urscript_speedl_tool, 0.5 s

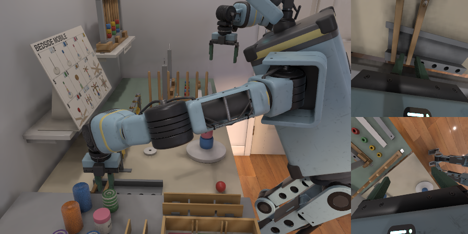R 227 331 1338, 0 100 0, 88 0 -48, 110. L -238 608 733, 1 100 -1, 100 -1 -4, 28. Base. Camera 653, 0 43 90, 100 1 0

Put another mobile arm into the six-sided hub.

speedl(in_tool([0.000, 0.000, 0.000, 0.00, 0.00, 0.00]), a=5) # right
rq_move(0) # right
speedl(in_tool([0.001, -0.001, 0.012, 0.01, 0.01, 0.00]), a=5) # left
rq_move(255) # left
set_base([0.000, 0.000, 0.000])
